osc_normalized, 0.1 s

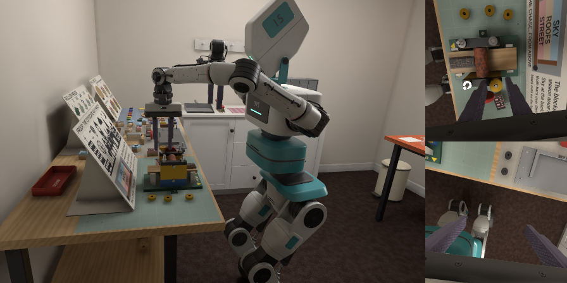R 261 -217 1082, 0 0 -100, 0 -100 0, 128. L 540 42 971, 0 0 -100, 100 0 0, 40. Base. Camera 676 1054 1327, -30 -90 -31, -95 29 5

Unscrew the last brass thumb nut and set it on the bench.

[0.000, 0.000, 0.000, 0.000, 0.000, 0.000, -1.00, 0.000, -0.002, 0.001, 0.000, -0.001, -0.358, 0.38, 0.000, 0.000, 0.000]
